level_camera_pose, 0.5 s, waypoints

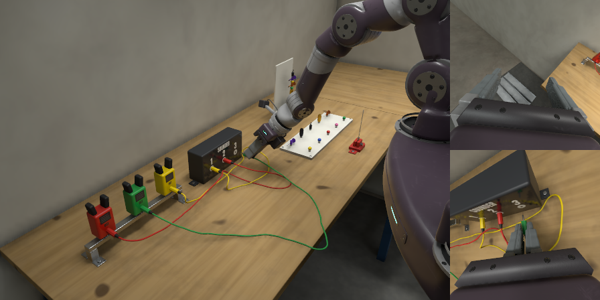R 69 568 985, -59 79 17, 58 28 76, 10. L 29 390 159, -85 53 1, 1 0 100, 94. Base. Camera 622, -1 49 87, 100 2 0
R517642496441579517558528576010 L507597290415553501501500600094 B500500500

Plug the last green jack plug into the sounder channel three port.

R513642499441579517558528576000
